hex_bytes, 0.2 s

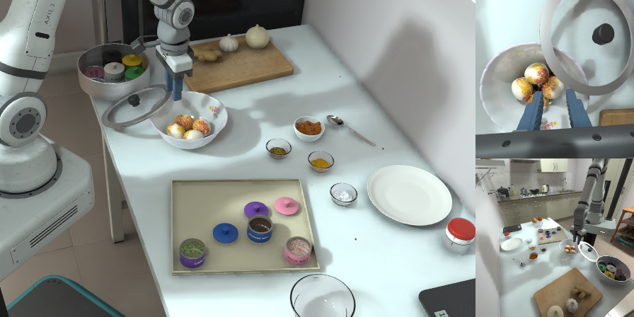R -92 959 1286, -1 100 1, -47 -1 88, 30. Base. Camera 1086, 5 67 74, 100 -7 0

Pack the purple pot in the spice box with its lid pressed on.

7A6592810800800800B91800800800
